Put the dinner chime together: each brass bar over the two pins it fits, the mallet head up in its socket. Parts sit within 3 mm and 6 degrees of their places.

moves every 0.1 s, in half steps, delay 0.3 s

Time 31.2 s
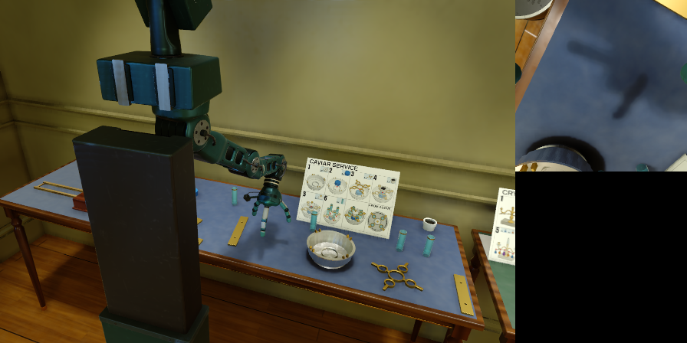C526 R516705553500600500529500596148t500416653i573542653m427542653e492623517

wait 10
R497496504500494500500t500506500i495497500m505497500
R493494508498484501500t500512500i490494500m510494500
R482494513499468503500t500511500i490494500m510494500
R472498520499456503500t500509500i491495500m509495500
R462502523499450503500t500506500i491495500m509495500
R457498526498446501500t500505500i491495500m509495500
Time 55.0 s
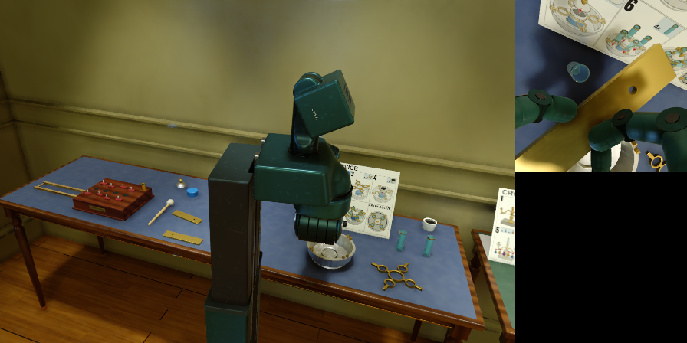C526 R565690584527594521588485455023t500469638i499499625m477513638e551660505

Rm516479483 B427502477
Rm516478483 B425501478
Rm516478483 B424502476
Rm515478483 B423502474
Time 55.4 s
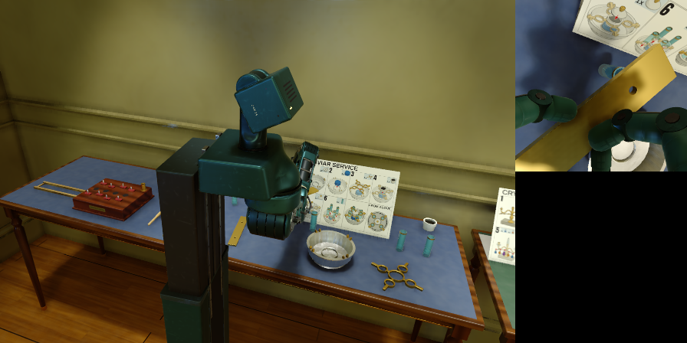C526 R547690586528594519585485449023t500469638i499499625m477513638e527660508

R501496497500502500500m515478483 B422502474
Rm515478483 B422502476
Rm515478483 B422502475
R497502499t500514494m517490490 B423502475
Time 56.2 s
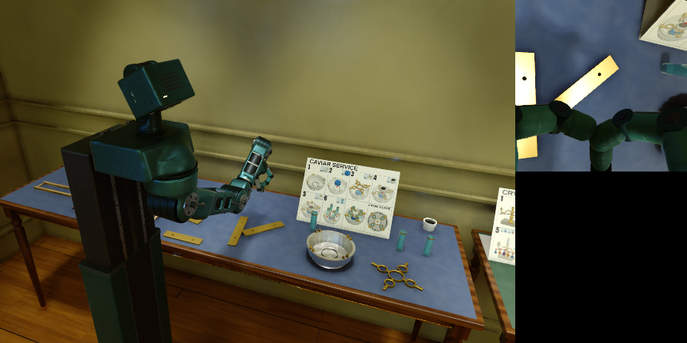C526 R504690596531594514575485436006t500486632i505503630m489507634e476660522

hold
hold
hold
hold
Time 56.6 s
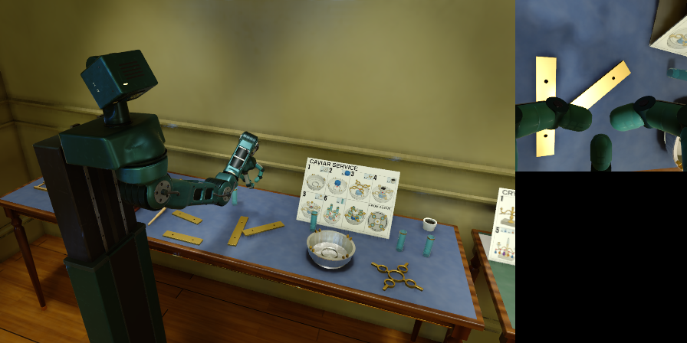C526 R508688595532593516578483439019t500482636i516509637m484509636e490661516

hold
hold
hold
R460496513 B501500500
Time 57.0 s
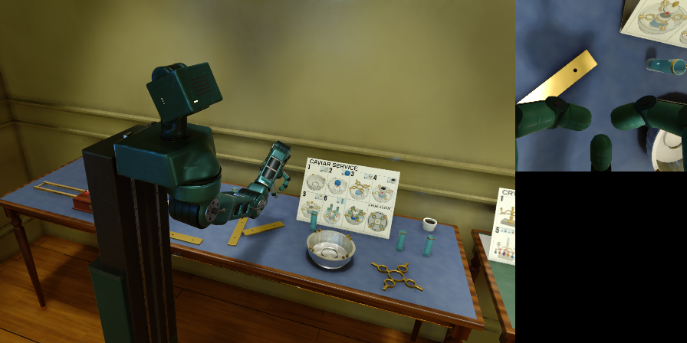C526 R523690590527595516577488438020t500482636i516509637m484509636e486660518

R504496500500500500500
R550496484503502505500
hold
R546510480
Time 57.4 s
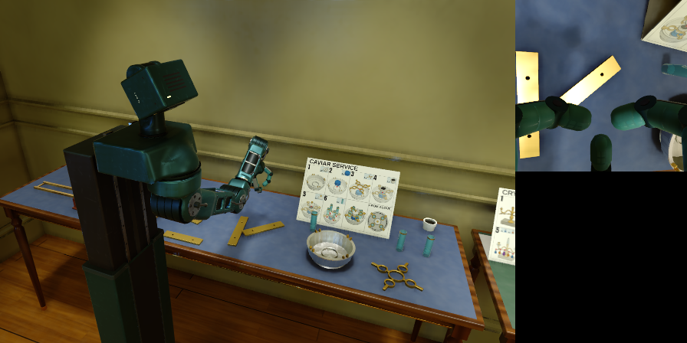C526 R508688595533593515577482439020t500482636i516509637m484509636e485660519

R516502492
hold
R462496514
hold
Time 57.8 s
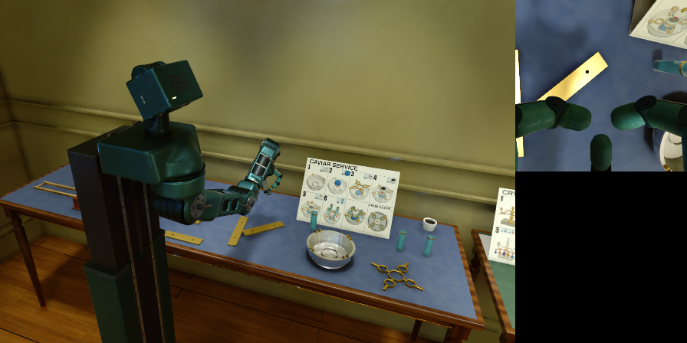C526 R521690590529595516577487438020t500482636i516509637m484509636e488660518

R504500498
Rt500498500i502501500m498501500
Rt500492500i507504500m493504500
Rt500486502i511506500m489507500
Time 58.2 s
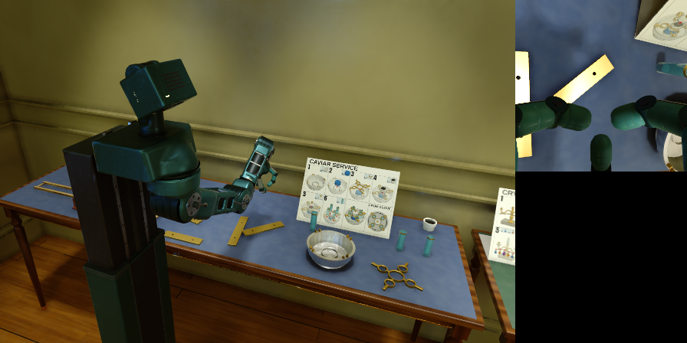C526 R516689592530594515577485438020t500482636i516509637m484509636e486660518

Rt500485505i514508505m486508506
Rt500490504
hold
R505500497
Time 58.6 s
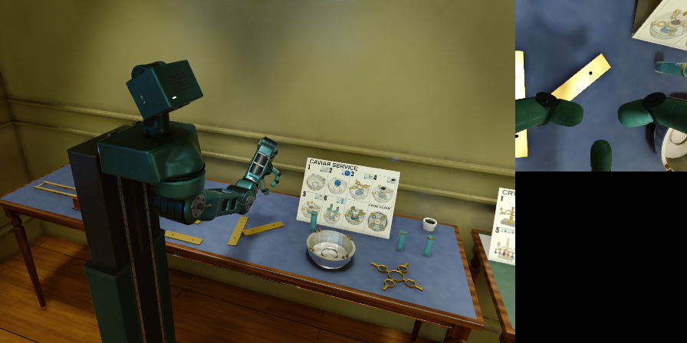C526 R515689592530594515577485438043t500469638i525515638m475515637e486660518

hold
hold
hold
hold
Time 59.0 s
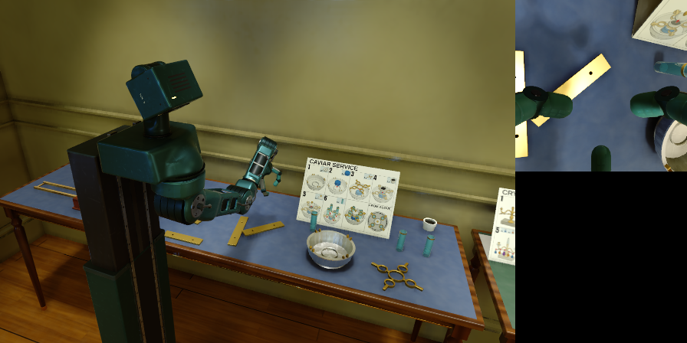C526 R516689592530594515577486438055t500465641i531518642m469518642e486660518

hold
hold
hold
R498500501
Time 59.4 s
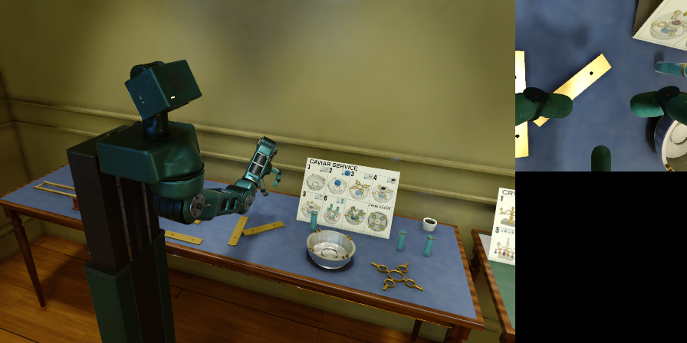C526 R516689592530594515577485438055t500464641i532518642m469518642e486660518

hold
hold
R500500500
hold
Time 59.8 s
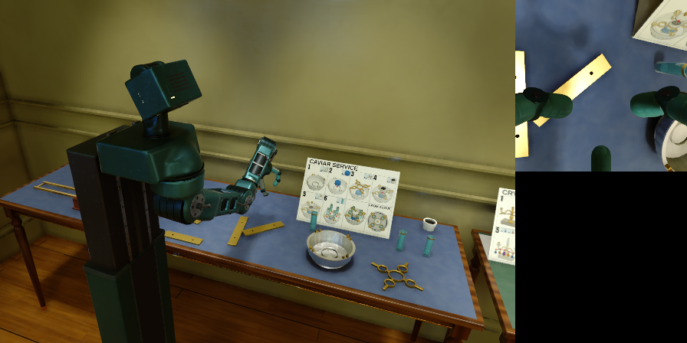C526 R516689592530594515577485438055t500464641i532518642m469518642e486660518

hold
R499506498498500505500
R500516496495500512500
R501532493490500521500
R502548490487498529500
R501572488487498529500
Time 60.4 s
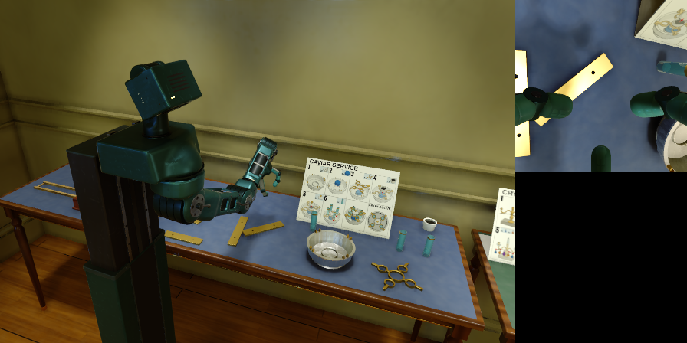C526 R515692592525596513578488438055t500464641i532518642m469518642e487659518

R501594488490496521500
R503604492500492500500
R504600500508490480500
R504588504512490470500
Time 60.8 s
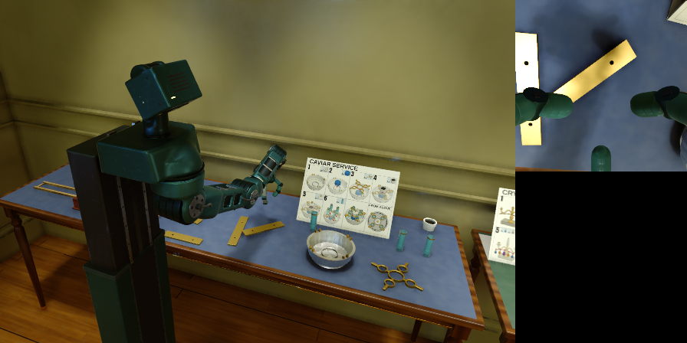C526 R515708589508600505580496441055t500464641i532518642m469518642e492653518

R504570507514492469500
R503550505511496477500
R501534502507498488500
R503516501
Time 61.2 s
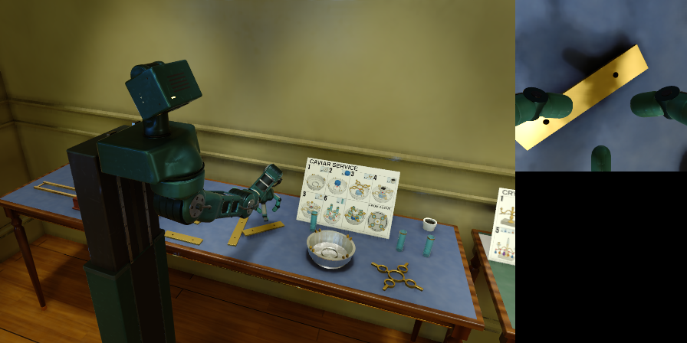C526 R517725590527595514582485445055t500464641i532518642m469518642e487665514

hold
R500500500
hold
hold
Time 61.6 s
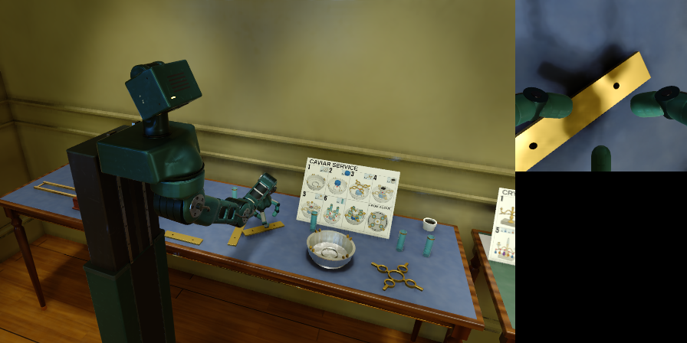C526 R517728591530594516582483445055t500464641i532518642m469518642e485669513

R500498500
Re498514501
R500498500e498526501
Re498532501
R500498500e499528503
R500500500e499524503
Re501516502
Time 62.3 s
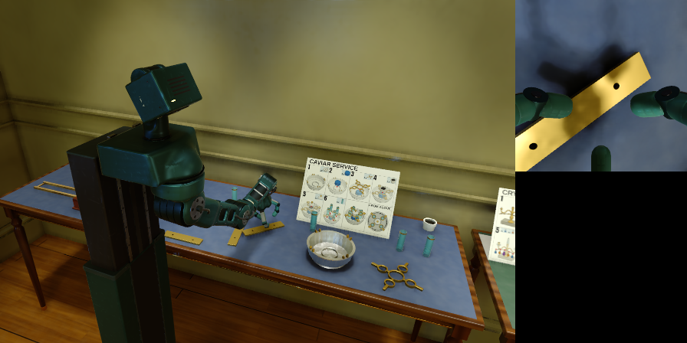C526 R517728591530594516582483445055t500464641i532518642m469518642e485674512

hold
hold
hold
hold
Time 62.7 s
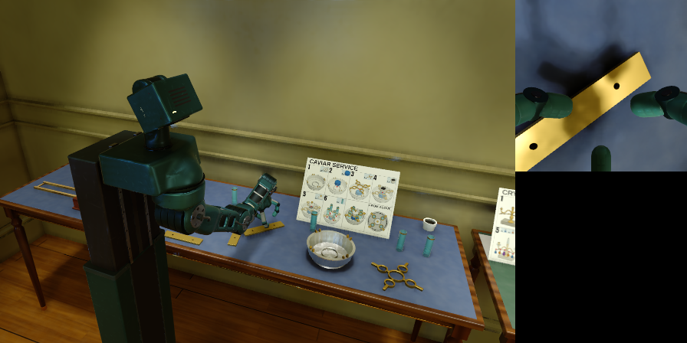C526 R517728591530594516582483445055t500464641i532518642m469518642e485677513

R500508500498500501500
R502516499496500504500
R503522501496502506500
R503526501497502508500
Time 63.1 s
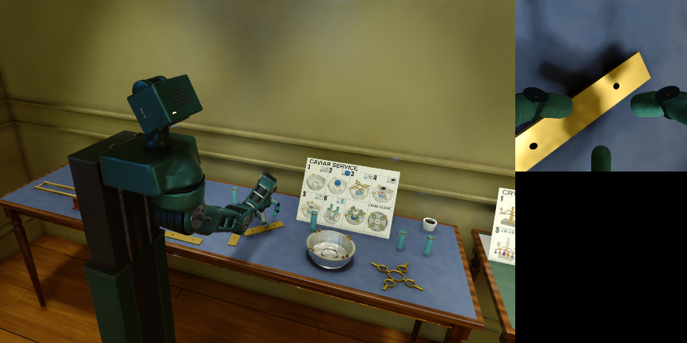C526 R517729591530594515582483445055t500464641i532518642m469518642e485677513

R500530500
R500528500
R500524500
R500520500t500502498i497498496m502499496
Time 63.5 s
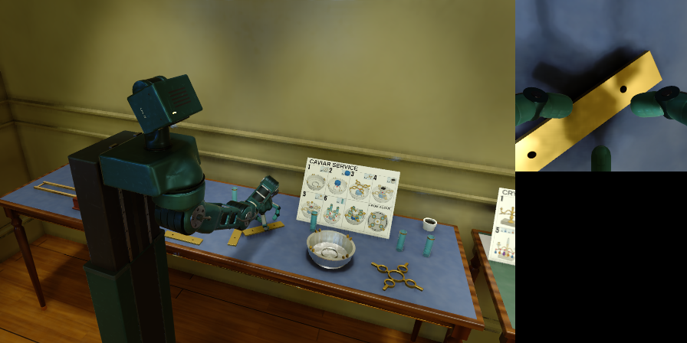C526 R517735591526596513582486445055t500464641i532518642m469518642e487673515

R499518498t500510496i492496495m507496494
R497516499t500512496i490494495m510494495
Rt500506499i491495498m510494498
R500504500t500493503i491495499m501499499
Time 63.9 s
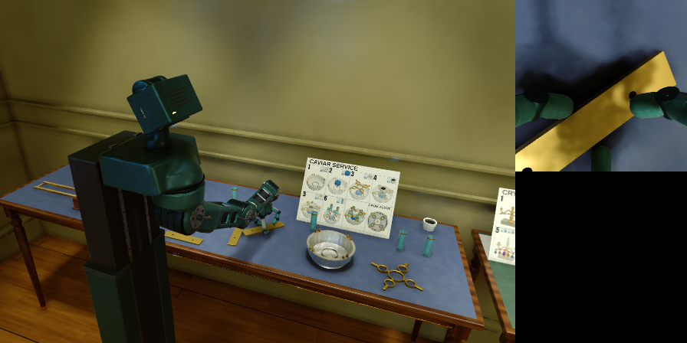C526 R517739591526596513582486445049t500468639i529516639m471517639e487672515

R500504500i496497500
Ri496497500
Rt500504497i494497496m510494495
Rt500511494i487492490m518490490
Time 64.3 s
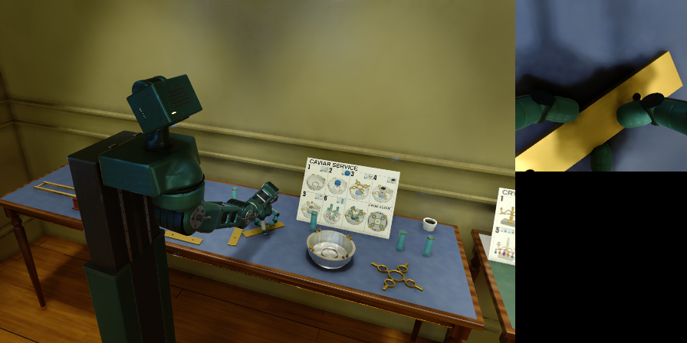C526 R517740591526596514582486445038t500468639i518511636m474515637e487672515

Rt500517491i483490485m524486484
Ri487493489
Rt500517489i493496496m524486484
Ri499499503
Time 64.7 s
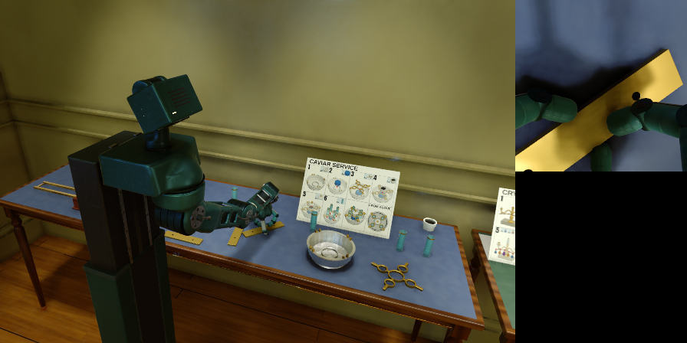C526 R517740591526596514582486445028t500469638i507504628m476514636e487672515

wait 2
R500498500t500516489i500500499
R500494500
R500488500
R498480501
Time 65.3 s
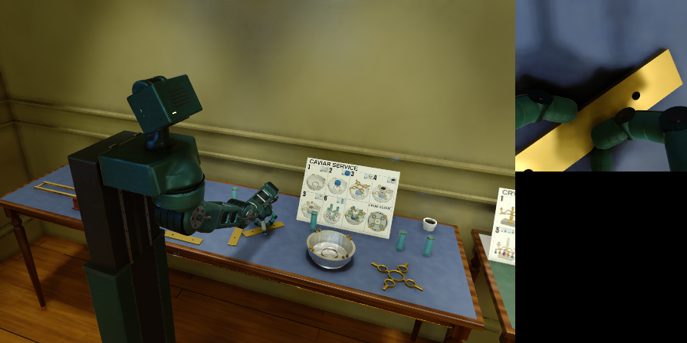C526 R517740591526596513582486445023t500469638i501501626m476514637e487672515

R496466502499500503500
R492454502497500508500
R476440505493498517500
R455436509488498526500
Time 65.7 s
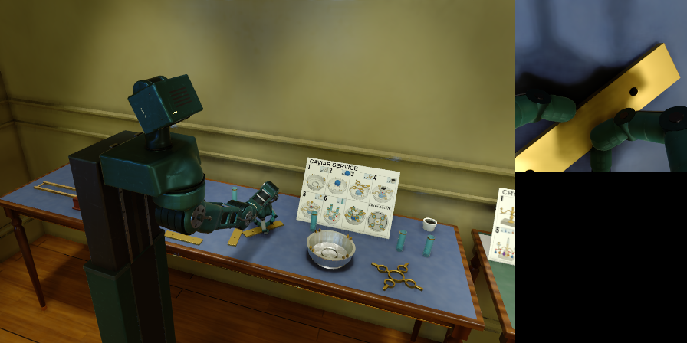C526 R517737591525596513582486445023t500468638i501500625m478513637e487673515

R434432519488496526500
R422432527491494518500
R417432539500490504500
R419436544507488492500
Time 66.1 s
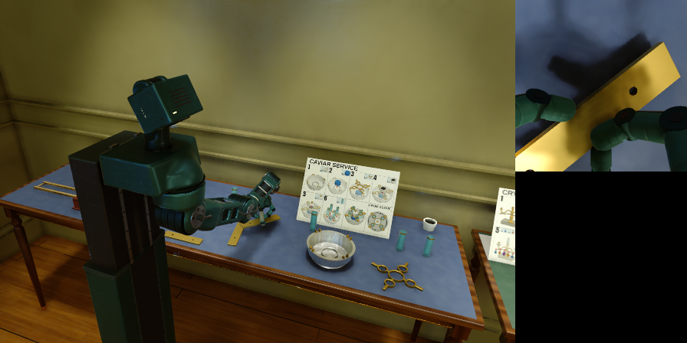C526 R510727592513599507584493446023t500468638i501500625m478513637e488662520

R434448542511488481500
R449458537513488478500i500500501m521487483
R465472524511492481500m521487483
R480480514509496487500m521487483
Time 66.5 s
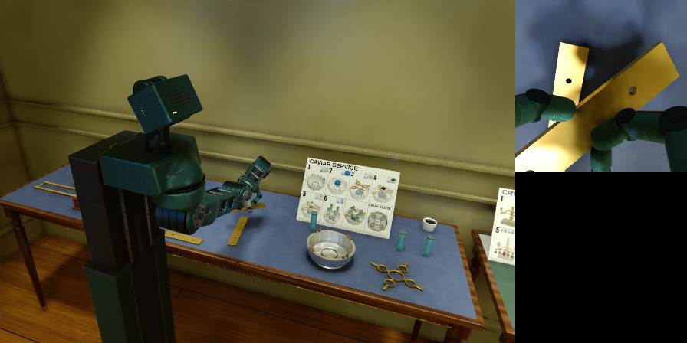C526 R492713602514598510588492454023t500467638i501500625m478513637e479660525

R492490506m521486483
Rm521486482
Rm521486482
Rm521486482
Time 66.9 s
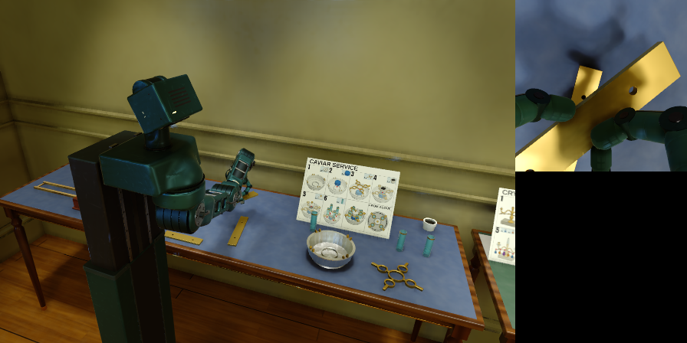C526 R488709606524596517589486456023t500467638i501500626m478513637e474663525

Rm520486482 B499500500
Rm520486482 B494500498
Rm520486482 B485500494
Rm520486482 B475500490
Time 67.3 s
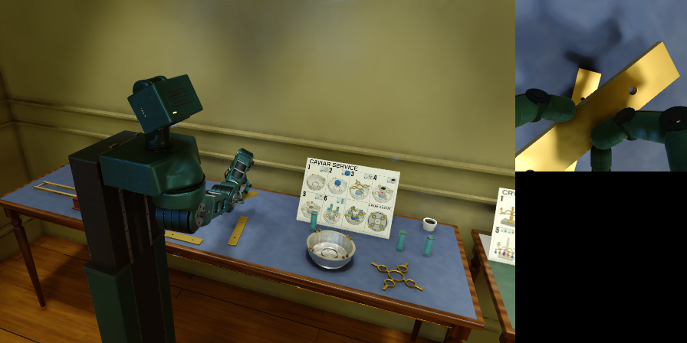C526 R488709606524596517589486456023t500467638i501500626m478513637e473663525

Rm520486482 B464500486
Rm520485482 B455501482
Rm520485482 B446501478
R499496498m520485482 B440501477
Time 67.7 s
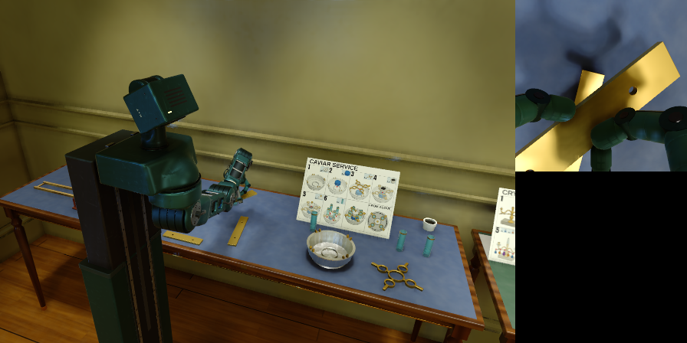C526 R483709608524596517588486454023t500467638i501500626m478513637e467663528

Rm520485482 B435501475
Rm520485482 B431502472
Rm520485482 B429502471
Rm520485482 B429502473
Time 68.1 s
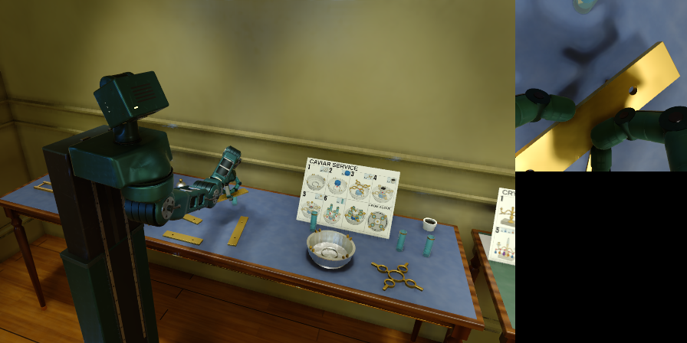C526 R472709613525596515585486449023t500467638i501500626m478513637e449663535

Rm520485482 B431502474
Rm520485482 B434502474
Rm520484482 B438501476
Rm520484482 B445501480
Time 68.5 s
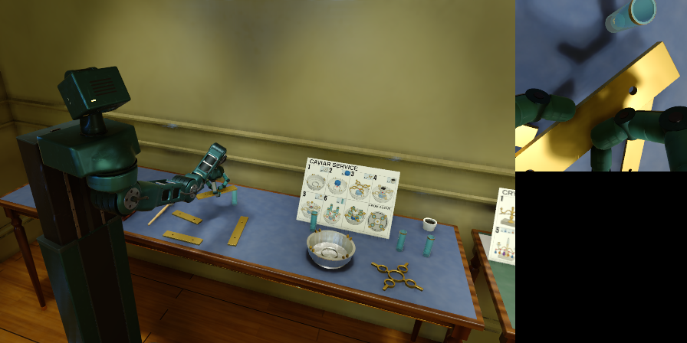C526 R458709621526596513581486443023t500467638i501500626m478513637e429663545

Rm520484482 B453501482
R499496498m520484481 B462501484
Rm520484481 B472501489
Rm520484481 B483500494
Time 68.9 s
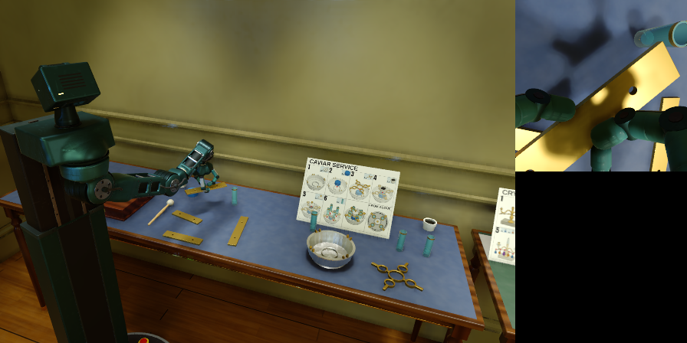C526 R445709630527596511576486437023t500467638i501500626m478513637e413663555

R503494496m519484481 B493500500
Rt500518489m519484481 B499500507
Rm519484481 B500500516
Rm519484482 B499500528
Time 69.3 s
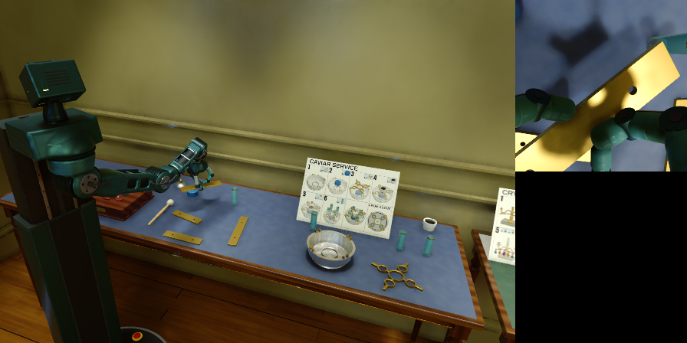C526 R441709633527596510575486435023t500467638i501500626m478513637e407663558

R495496503500498500500m519484482 B498500540
Rm519484482 B498500551
Rm519483482 B498500560
R499496498m519483482 B497500568
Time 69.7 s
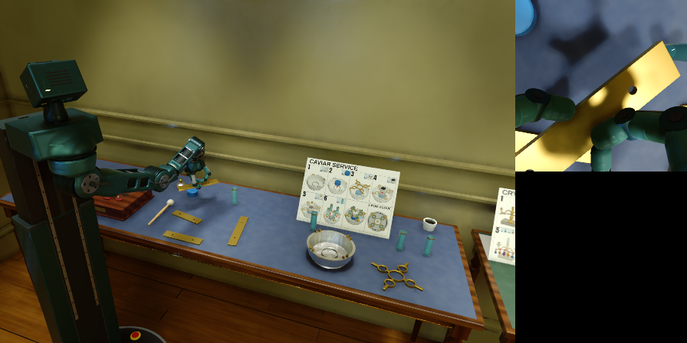C526 R432709639526596513580486441023t500467638i501500626m478513637e403663562

Rm519483482 B497500574
R496496500m519483482 B497500578
Rm519483482 B497500581
Rm518483482 B496500583
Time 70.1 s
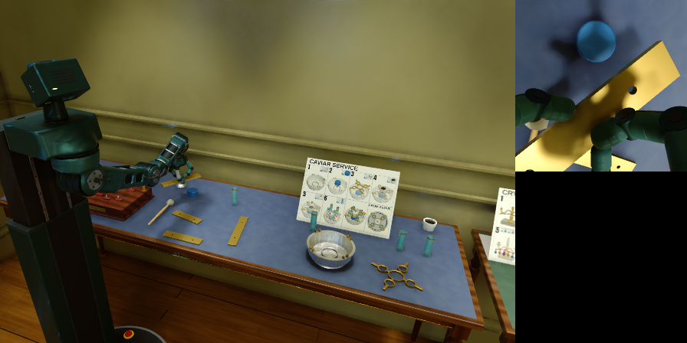C526 R403709652523596518589486457023t500467638i501500626m478513637e389663571

Rm518483482 B496500583
Rm518483482 B496500581
Rm518483482 B497500577
Rm518483482 B497500571
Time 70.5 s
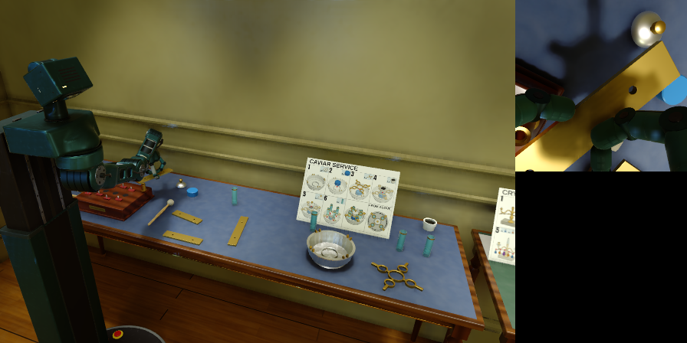C526 R369709660519596522596486477023t500467638i501500626m478513637e370663579

Rm518483482 B497500564
R503496496m518483482 B497500555
Rm518482482 B498500546
R504496498m518482482 B499500535
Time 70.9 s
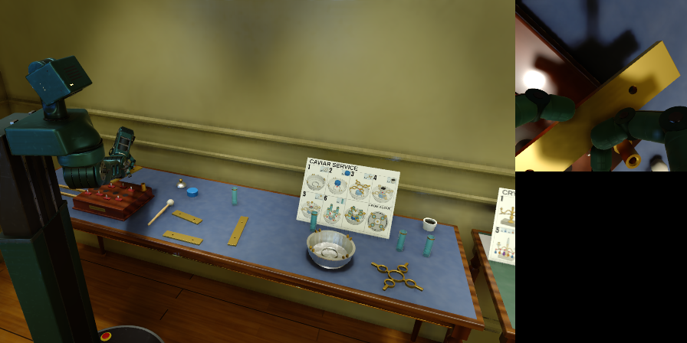C526 R330709660514596526599486500023t500467638i501500626m478513637e353663581

Rm518482482 B499500523
R504494500m517482482 B499500511
Rm517482482
Rm517482482
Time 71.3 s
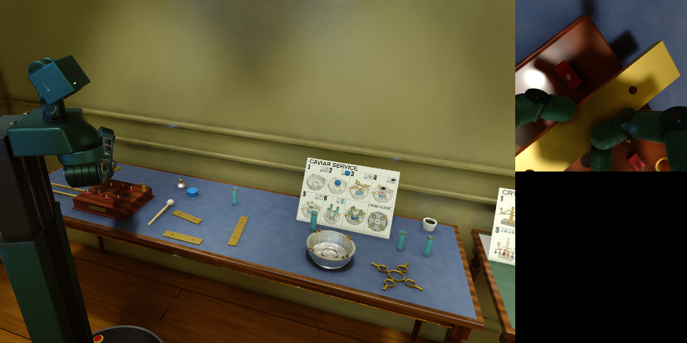C526 R313709657511596527598486511023t500467638i501500626m478513637e344663581

Rm517482482
R502496499m517482482
Rm517482482
Rm517482482
Rm517482482
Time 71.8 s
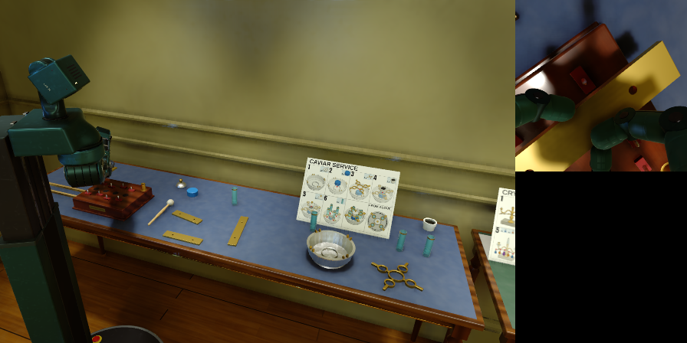C526 R312709657511596527598486511023t500467638i501500626m478513637e343663581

Rm517482483
Rm517482483
Rm516482483
R498498496m516482483
R492500493m516482483
R484506486500498500500m516481483
R471514478501496502500m516481483
R464518473501494502500m516481483
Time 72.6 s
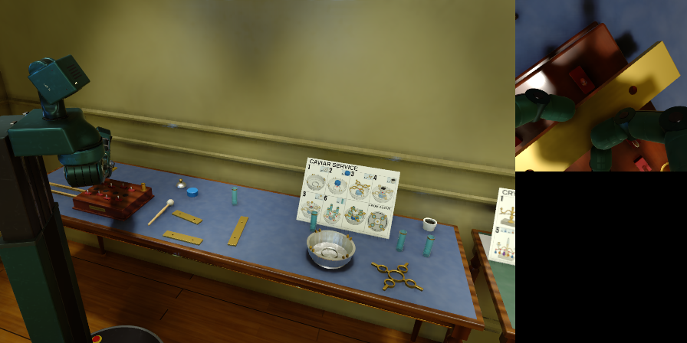C526 R312710657511596527598486511023t500467638i501500626m478513637e343664581

R469514478m516481483
R481508485m516481483
R494502492498498501500m516481483
Rm516481483
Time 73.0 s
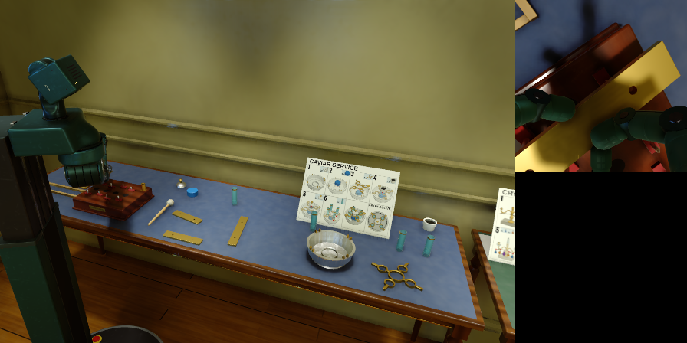C526 R305713652509595528598486514023t500467638i501500626m478513637e340668578

Rm515481483
Rm515481483
R499496498m515481483
Rm515481483
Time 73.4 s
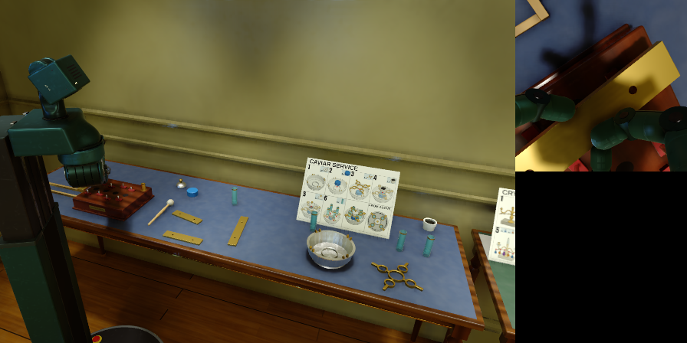C526 R305714652509596528598487515023t500467638i501500626m478513637e340668577

R501500497501504502500m515481483
R504504498501506502500m515481483
R504508496501508502500m515481483
R505506497503508501500m515481483
R503508496503506501500m515481483
R501508497m515480483
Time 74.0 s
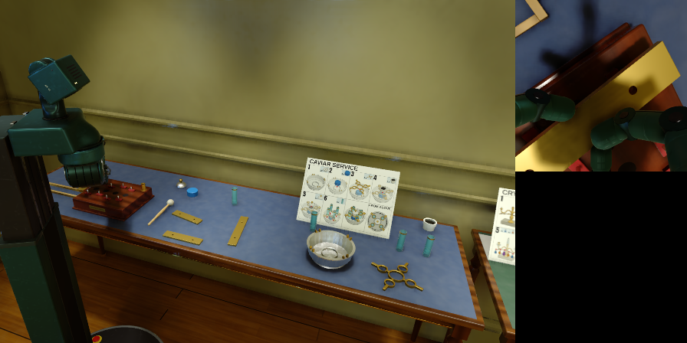C526 R305715652509596528598487513023t500467638i501500626m478513637e341670577

R501508497m515480483
R502508499m514480483
R500508500m514480483
R499508498m514480483
